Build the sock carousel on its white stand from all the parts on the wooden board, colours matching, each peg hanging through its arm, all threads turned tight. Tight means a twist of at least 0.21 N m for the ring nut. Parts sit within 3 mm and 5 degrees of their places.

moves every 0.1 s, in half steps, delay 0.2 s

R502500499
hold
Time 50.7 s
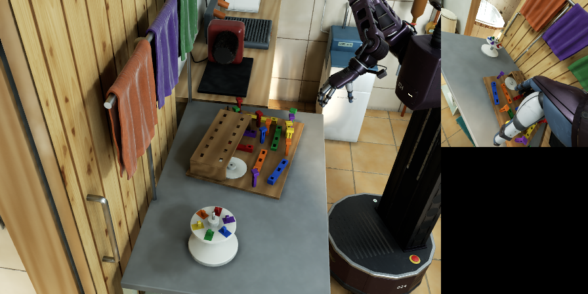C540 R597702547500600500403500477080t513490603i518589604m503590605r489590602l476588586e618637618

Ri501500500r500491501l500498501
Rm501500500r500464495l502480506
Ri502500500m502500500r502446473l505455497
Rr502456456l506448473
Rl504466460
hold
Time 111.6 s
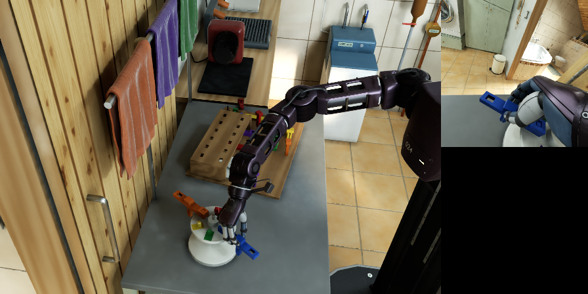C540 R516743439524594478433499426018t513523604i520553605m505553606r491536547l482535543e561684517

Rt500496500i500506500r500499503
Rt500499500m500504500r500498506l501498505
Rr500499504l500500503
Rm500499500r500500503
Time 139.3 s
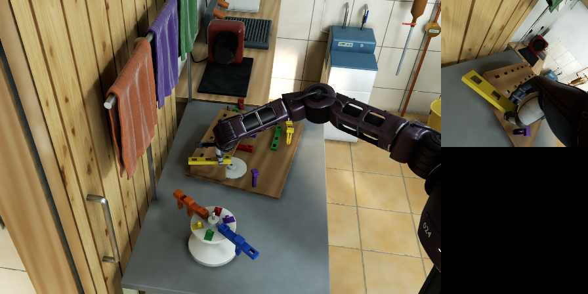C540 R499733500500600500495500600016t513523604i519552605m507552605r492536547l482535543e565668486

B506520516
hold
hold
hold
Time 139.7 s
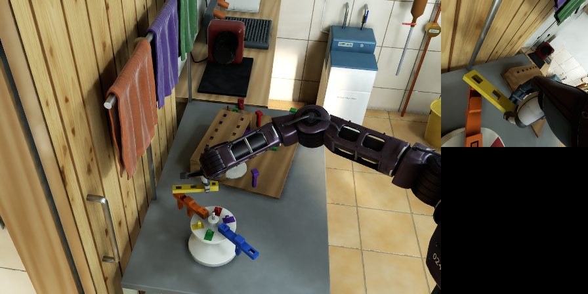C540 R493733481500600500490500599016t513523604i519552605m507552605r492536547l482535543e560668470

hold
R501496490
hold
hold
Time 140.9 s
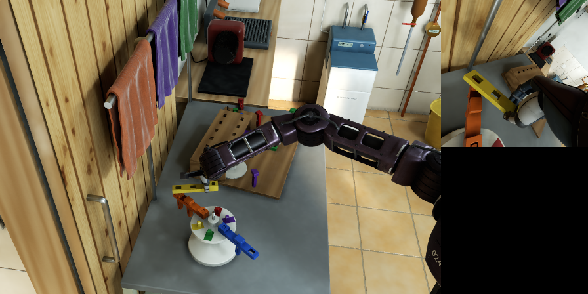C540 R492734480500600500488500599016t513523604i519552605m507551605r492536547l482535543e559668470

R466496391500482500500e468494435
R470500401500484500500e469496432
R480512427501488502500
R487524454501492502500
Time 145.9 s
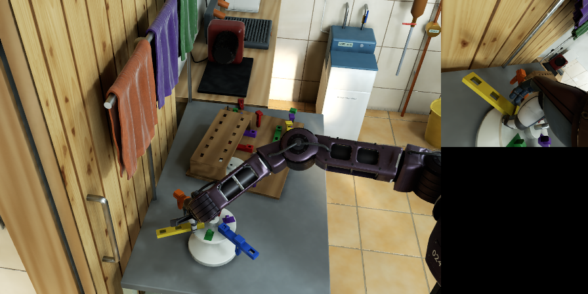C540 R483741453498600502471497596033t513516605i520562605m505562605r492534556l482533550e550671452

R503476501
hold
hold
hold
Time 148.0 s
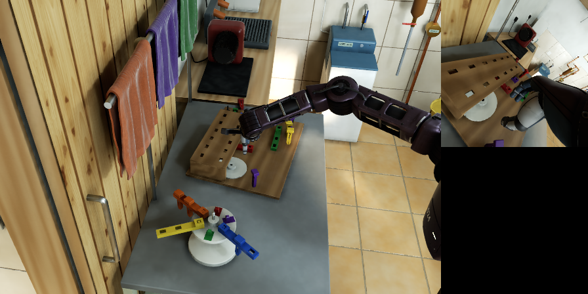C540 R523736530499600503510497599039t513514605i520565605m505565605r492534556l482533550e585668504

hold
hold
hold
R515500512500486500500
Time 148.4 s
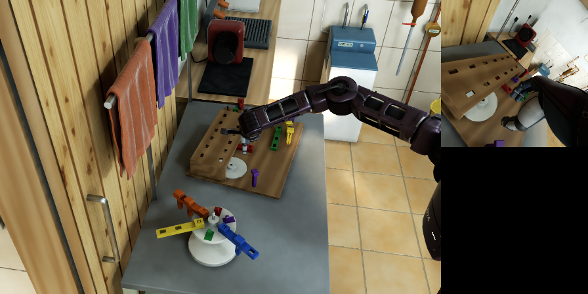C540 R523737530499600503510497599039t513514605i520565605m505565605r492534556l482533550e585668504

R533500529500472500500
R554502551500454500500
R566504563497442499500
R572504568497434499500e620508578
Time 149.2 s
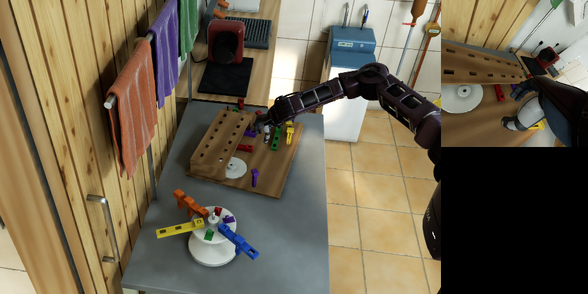C540 R542738549499600501450498587039t513514605i520565605m505565605r492534556l482533550e618669524

R571506567499434498500
R564504564500438500500
R556502559500444500500
R553504554502448499500
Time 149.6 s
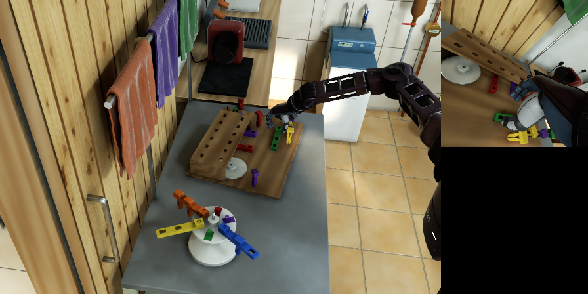C540 R555739561500600499420500560039t513514605i520565605m505565605r492534556l482533550e631670527

R551510551502450499500
R549516547502452499500
R531526530501464502500
R514536510501480502500
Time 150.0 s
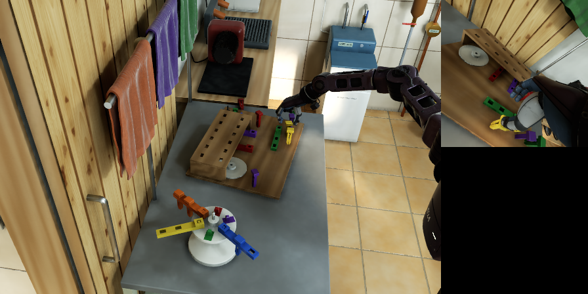C540 R566741572500600500405500530039t513514605i520565605m505565605r492534556l482533550e636672528

R503528498
R500512496
hold
hold
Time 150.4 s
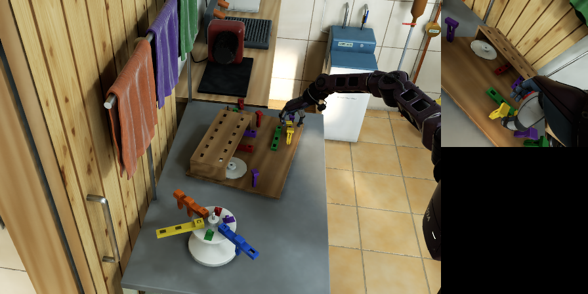C540 R569747576500600500402500518039t513514605i520565605m505565605r492534556l482533550e632677527

hold
hold
R500498496
R498498494
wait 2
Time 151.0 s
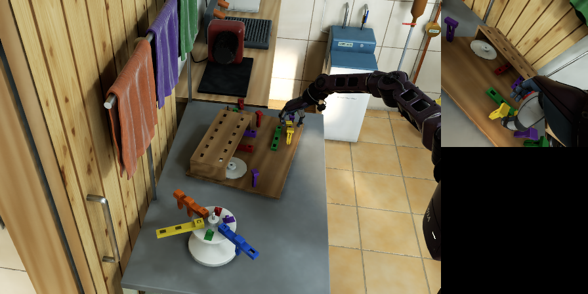C540 R568747576500600500402500518039t513514605i520565605m505565605r492534556l482533550e632677527

hold
R501510497500496500500
R500522500500494500500
R499528498
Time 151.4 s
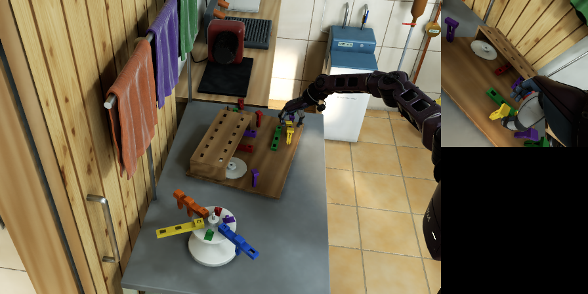C540 R568747575500600500402500518039t513514605i520565605m505565605r492534556l482533550e632677527

R499524498t500506500i500495500m500495500
R501516497
R502508496i500495500m500495500e496516498
Rt500505500i500495500m500495500e502512499
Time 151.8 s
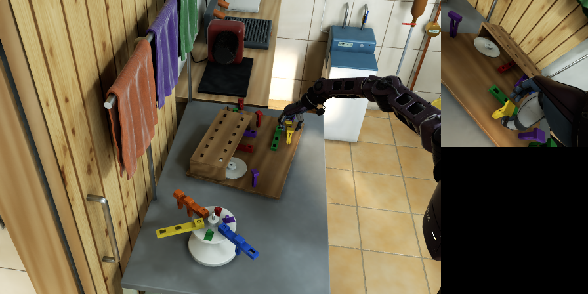C540 R568753576500600500401500515032t513517605i520561605m505562605r492534556l482533550e627681526

Rt500504500i500495500m500495500
Rt500504500i500495500m500495500
Rt500499500i500499500m500495500
Rt500505499i499498499m500499499
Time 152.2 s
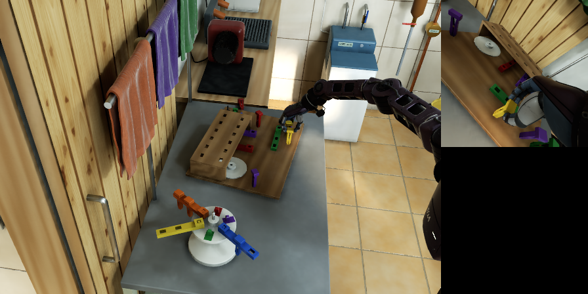C540 R568753576500600500401500516024t513521605i520557606m505557605r492534556l482533550e628682526

Rt501511497i499496498m500497498r500500498l500500498
R501498497t501517495i499493498m500495497
Rr500500497l501500498
Ri499492498m500494498l501501498
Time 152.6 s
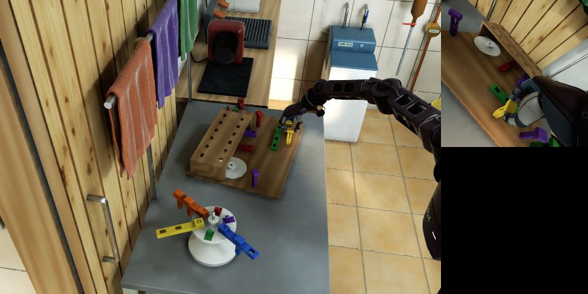C540 R568753576500600500401500515022t513522604i520556605m505556605r492534555l482533549e628682526

R500486496r500500498
R500462496m499493498r500500498l500500498
R501432497
R502404496r500500498l500500498
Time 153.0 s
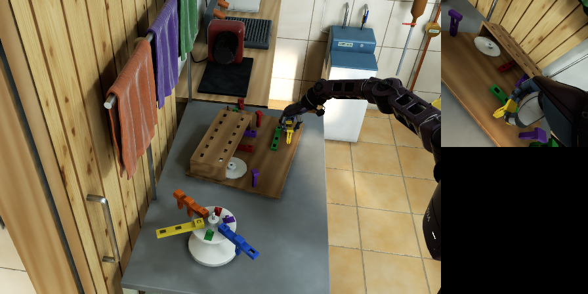C540 R568750576500600500401500515021t513523604i520557605m505557605r492534552l482534547e629681526

R502392496
R502394496r500500498l500500498
R501410497499498498500
R501430497r500501498l500501498
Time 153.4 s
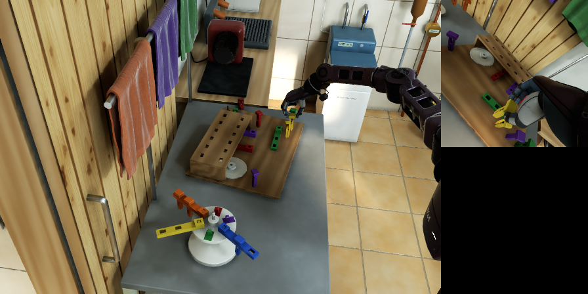C540 R568731576500600500401500516021t513523604i520556605m505556605r492534550l482534545e637672528

R498454497
R500478496
hold
R501498497r499501499
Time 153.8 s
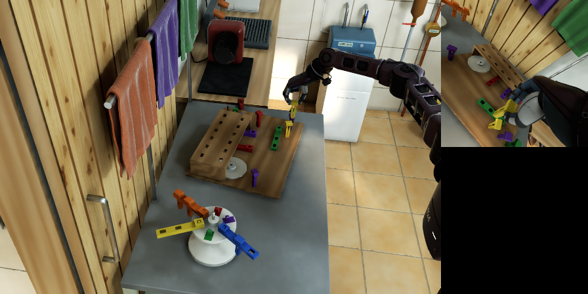C540 R568722576501600500401501515021t513523604i520556605m505556605r492535548l482535543e638670528

hold
hold
B500500501
B501503509
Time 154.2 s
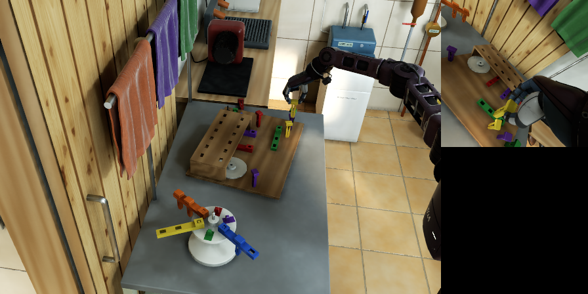C540 R568721576501600500401501515021t513523604i520556605m505556605r491536547l482535543e638670528

B502508524
B503513541
B503518556
R497498492 B504521567
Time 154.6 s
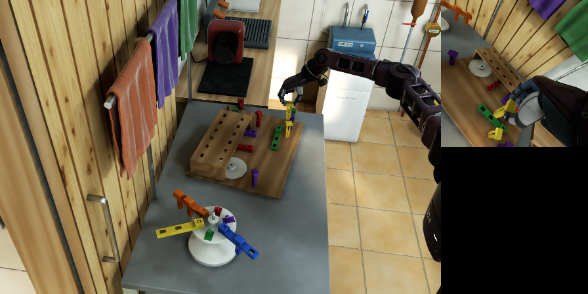C540 R561722571500600499401500511021t513523604i520556605m505556605r491536547l482535543e634670526

B504523572
B505523572
B504521566
B504518557
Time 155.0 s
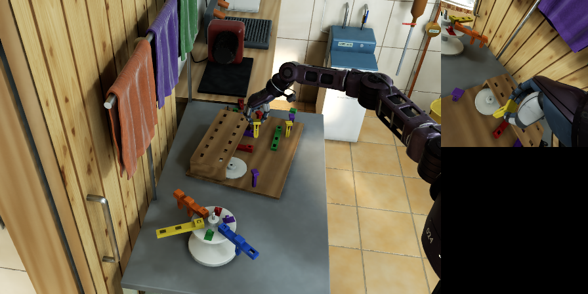C540 R529721541501600500400501492021t513523604i520556605m505556605r491536547l482535543e611670514

B502514543
B502508525
hold
hold
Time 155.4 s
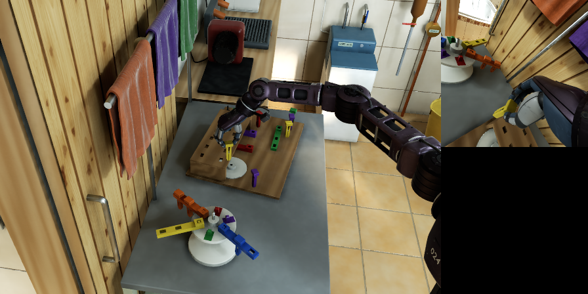C540 R508721515501600500403501477021t513523604i520556605m505556605r491536547l482535543e592670498

hold
hold
Rt500513496
hold
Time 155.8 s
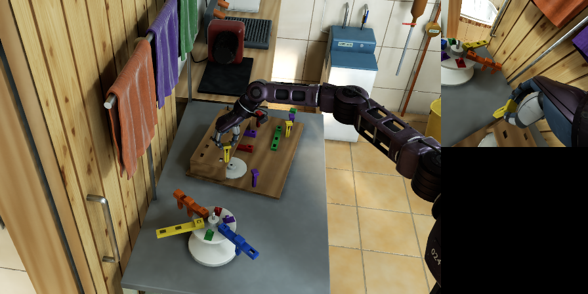C540 R507722514501600500403501476021t513523604i520556605m505556605r491536547l482535543e590670496

hold
hold
R488498474
R475498445
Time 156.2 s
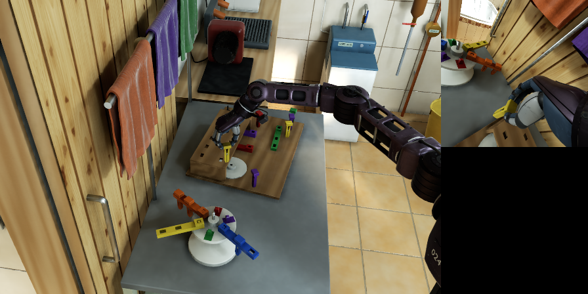C540 R507721514501600500403501476021t512522604i520556605m505556605r491536547l482535543e590670496

R459498413502498499500
R448498396
R440498384
R440498379499498498500
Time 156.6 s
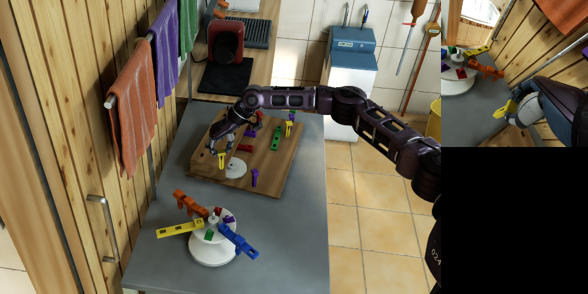C540 R502721503501600501403501476021t512522604i520556605m505556605r491536547l482535543e588670495

R440500379
R440498379
R440498379502498499500e432494446
R442498383e433492439
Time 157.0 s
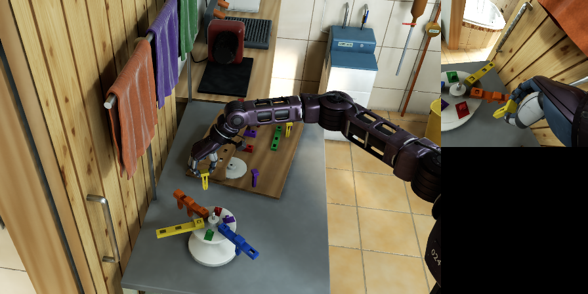C540 R489722480502600500403502475021t512522604i520556605m505556605r491536547l482535543e578670489

R445498388502498499500t502514496m500493497e434494433
R453502400500498500500e445502436
R467512429500498500500e461508449
R480524458e476512466
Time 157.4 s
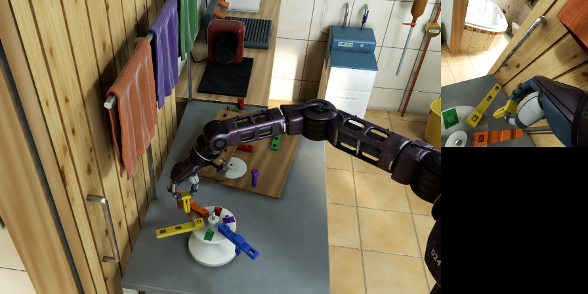C540 R477722458504600501404504473021t512522604i520556605m505556605r491536547l482535543e565669478

R493522481
hold
hold
hold
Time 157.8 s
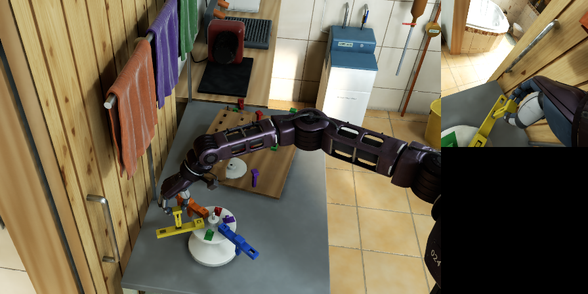C540 R473725450504600501404504473021t512522604i520556605m505556605r491536547l482535543e559671470

R503498498
R503498498
R504498500
hold
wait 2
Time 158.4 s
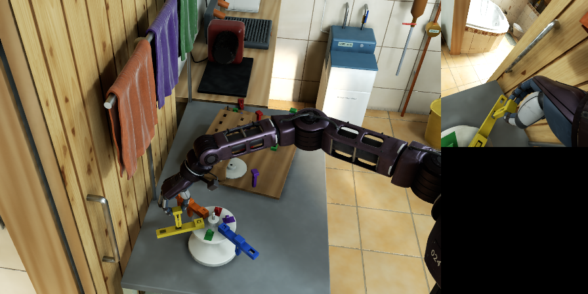C540 R473725450504600501404504473021t512522604i520556605m505556605r491536547l482535543e559671470

hold
R502500499498502501500
R499502498
R499506498498502501500
R501508497
R503508498
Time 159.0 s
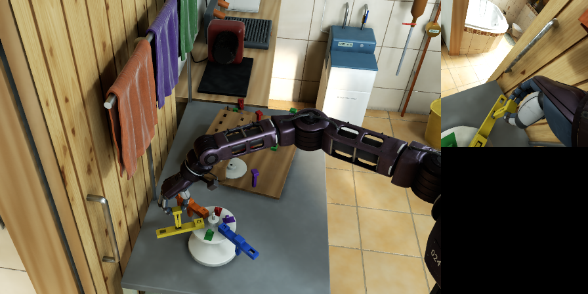C540 R473726450503600500404503474021t512522604i520556605m505556605r491536547l482535543e558672470

R503508498
R503508498
R504508500
R504508500
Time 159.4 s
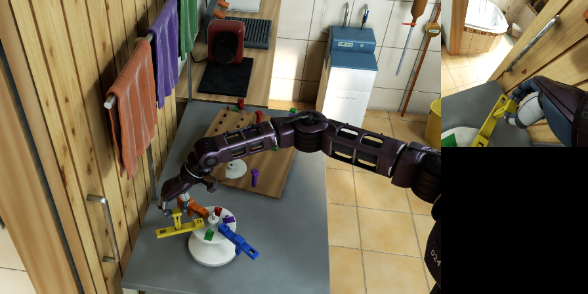C540 R473728450503600500403503474021t512522604i520556605m505556605r491536547l482535543e558672469

R504508500
hold
hold
hold
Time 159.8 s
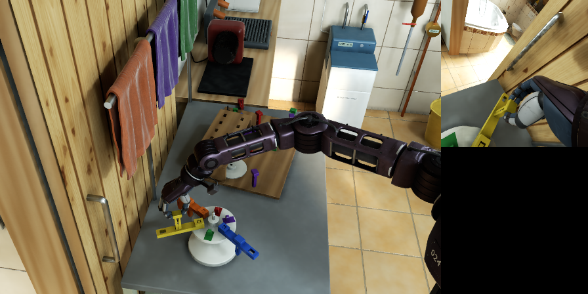C540 R473730450503600500403503474021t512522604i520556605m505556605r491536547l482535543e559673469

R503516498
R503532498
R503544498
R503542498
R503536498
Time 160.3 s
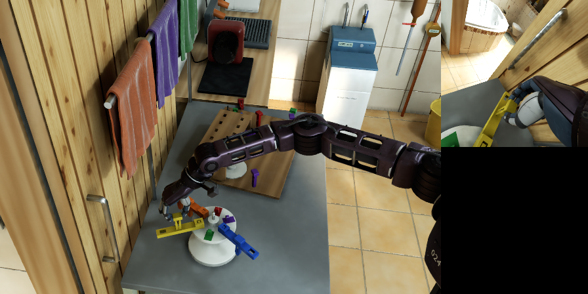C540 R473734450503600500403503474021t512522604i520556605m505556605r491536547l482535543e558676469

R504528500
R504518500
R503510498t501511498i500495499m500495499
Rt500504500i500498500m500498500
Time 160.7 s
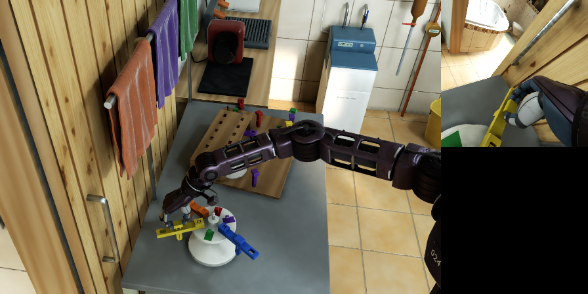C540 R473741450503600500404503474021t512522604i520556605m505556605r491536547l482535543e558680467

R503500498t500499500i500501500m500501500
Rt500497500i500503500m500503500
Rt500495500i500505500m500505500
Rt500494500i500506500m500506500r500500501l500500502
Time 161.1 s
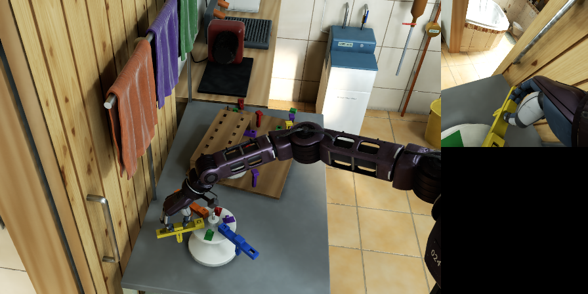C540 R473742450503600500403503474023t512521605i520557605m505557605r491536547l482535543e558680467

Rt500493500r500498505l500499503
Rt501494500r500499504l501498505
Rt501495500l500499503
Rr500500502l500500503
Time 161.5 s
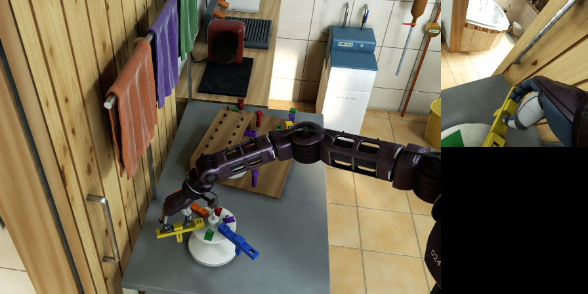C540 R473742450503600500403503474034t512516604i520563605m505563605r491535549l482535544e558680467

Rl500500501
Rt500499500r500500502l500500501
Rt500500501r500500502l500500501
Rt500501500
Rl501500501
Rt500501500r500500501
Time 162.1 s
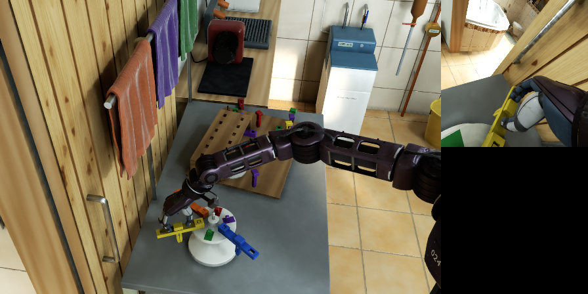C540 R473742450503600500403503474039t513512605i520564605m505564605r491534554l481533549e558680467

R502490499t500502500
R502476499
R502462499t500503500i500498500m500498500
R503458498t500508499i500496499m500496499r500500499l500500499
R503468498t499501500i500500501m501500500r500499501l500499501
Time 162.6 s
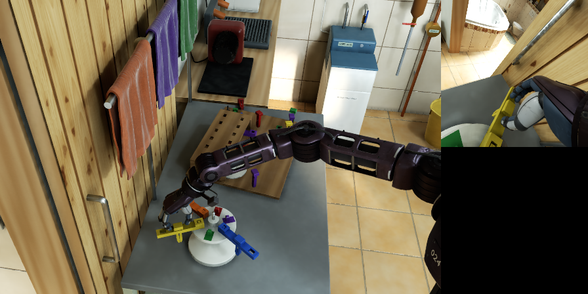C540 R473740450503600500403503474037t513514605i520564605m505564605r491534555l482533550e558679468

Ri500501500m500501500
Rl500500501
R503498498t500498500
hold
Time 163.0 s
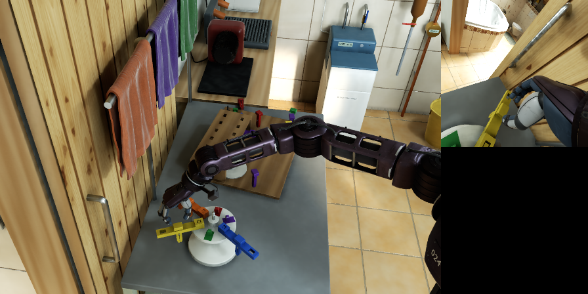C540 R473735450503600500403503474034t512516604i520563605m505563605r491533556l482532550e559676469

hold
B500499499
B498494491
R502498499 B496484476
B492472458
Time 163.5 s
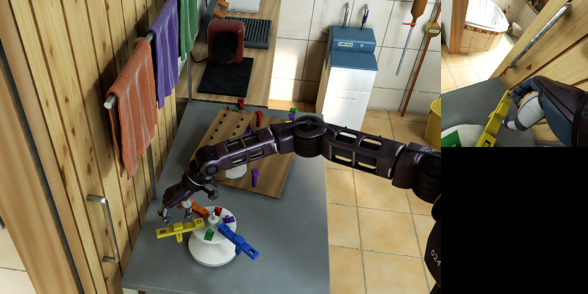C540 R474735451503600500403503474035t512515604i520563605m505563605r491533556l482533550e559676469

B490463443
B487457433
B486454429
B486455431
